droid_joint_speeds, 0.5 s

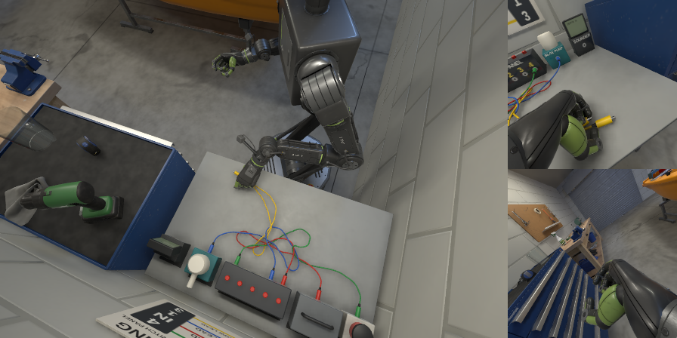R joints -40 12 0 136 -2 -20 91, 357 -190 142, 70 65 -29, 68 -73 -2, 15, tips 17 25 107, 17 68 107, 6 44 74, -10 40 66, -21 39 59. L joints -29 15 -6 129 -19 -69 77, 318 269 -3, 26 -19 -95, -60 -80 -1, 11, tips 17 -28 106, 17 -66 107, 6 -43 74, -10 -40 66, -21 -39 59. Torso joints 474. Base. Camera 240 635 954, 2 -39 -92, -99 13 -7

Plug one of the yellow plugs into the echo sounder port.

[0.00, 0.00, 0.00, 0.00, 0.00, 0.00, 0.00, 0.84, 0.000, 0.000, 0.000, 0.000, 0.000, 0.000, 0.000, 0.000, 0.000, 0.000, 0.000, 0.000, 0.000, 0.000, 0.000, -0.04, 0.00, 0.02, -0.02, 0.01, 0.13, 0.05, 0.88, 0.000, 0.000, 0.000, 0.000, 0.000, 0.000, 0.000, 0.000, 0.000, 0.000, 0.000, 0.000, 0.000, 0.000, 0.000, 0.000, 0.000, 0.000, 0.000]
